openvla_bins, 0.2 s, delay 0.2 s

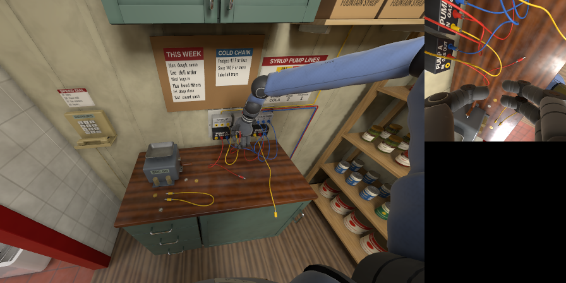R 143 8 844, -18 66 73, 43 72 -54, 21, tips 0 -22 158, 15 21 160, -15 21 160. Base. Camera 1732, 0 -76 -65

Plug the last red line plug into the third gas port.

132 150 138 123 86 84 36 128 128 128 128 128 128 128 128 128 128 128 128
